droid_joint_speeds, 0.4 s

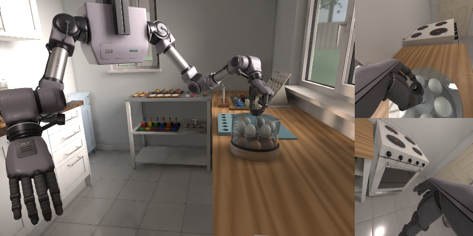R joints 22 23 85 23 -71 -2, 592 -425 986, 0 0 -100, 100 0 0, 96, tips 15 -12 123, 26 105 124, 5 106 125, -16 106 122, -40 102 103. L joints 21 27 96 40 -81 9, 569 372 1037, -5 -26 -97, -100 3 4, 15, tips 17 -25 124, 22 -66 125, 5 -45 63, -12 -43 55, -28 -40 51. Torso joints 575. Base. Camera 1102 -439 1276, -78 57 -27, 60 80 -4

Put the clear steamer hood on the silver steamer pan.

[0.00, 0.00, 0.00, 0.00, 0.00, 0.00, 0.00, 0.000, 0.000, 0.000, 0.000, 0.000, 0.000, 0.000, 0.000, 0.000, 0.000, 0.000, 0.000, 0.000, 0.000, 0.000, 0.01, 0.01, 0.02, 0.01, -0.02, 0.01, 1.00, 0.000, 0.000, 0.000, 0.000, 0.000, 0.000, 0.000, 0.000, 0.000, 0.000, 0.000, 0.000, 0.000, 0.000, 0.000, 0.000, 0.000, 0.000, 0.000]
